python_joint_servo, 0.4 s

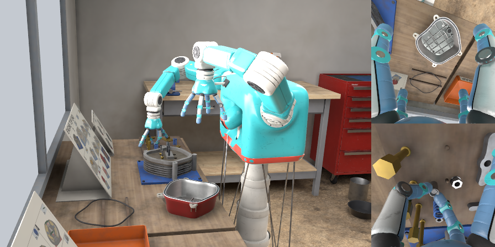R joints 84 71 -98 113 91 -65 -74, 413 -306 866, -2 0 -100, -65 76 1, 8, tips 0 -11 122, 92 0 112, 0 11 122, -92 0 112. L joints 115 81 -76 129 -53 93 -132, 299 240 1140, -1 1 -100, -90 43 1, 126, tips 0 73 123, 73 0 123, 0 -73 123, -73 0 123. Torso joints 430. Base. Camera 601 1528 1469, -18 -95 -26, -98 17 3
right.servo_j([1.471, 1.245, -1.706, 1.973, 1.585, -1.135, -1.283])
right.gripper.move(0.008)
right.move_thumb(0.000, -0.011, 0.122)
right.move_index(0.092, 0.000, 0.112)
right.move_middle(0.000, 0.011, 0.122)
right.move_ring(-0.092, 0.000, 0.112)
left.servo_j([2.013, 1.412, -1.333, 2.245, -0.927, 1.629, -2.307])
left.gripper.move(0.126)
left.move_thumb(0.000, 0.073, 0.123)
left.move_index(0.073, 0.000, 0.123)
left.move_middle(0.000, -0.073, 0.123)
left.move_ring(-0.073, 0.000, 0.123)
torso.move(0.430)
base.move(0.000, 0.000, 0.000)

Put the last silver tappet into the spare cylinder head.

right.servo_j([1.599, 1.256, -1.677, 2.038, 1.679, -1.222, -1.139])
right.gripper.move(0.000)
right.move_thumb(0.000, -0.005, 0.120)
right.move_index(0.084, 0.000, 0.118)
right.move_middle(0.000, 0.003, 0.119)
right.move_ring(-0.084, 0.000, 0.118)
left.servo_j([2.014, 1.413, -1.332, 2.243, -0.925, 1.631, -2.308])
torso.move(0.429)
